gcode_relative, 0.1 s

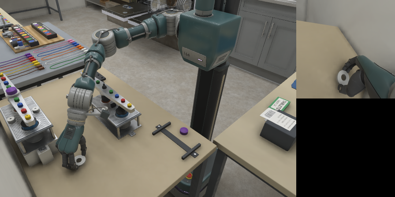R 707 22 816, -1 0 -100, 87 49 -1, 42, tips 15 15 124, 24 72 125, 7 72 125, -10 41 60, -21 40 54. Base. Camera 834 558 1458, -52 -61 -60, -76 65 -1

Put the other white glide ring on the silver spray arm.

G91 G1 X-1.3 Y-1.0 Z18.6 A0.0 B0.0 C0.0 S27.0
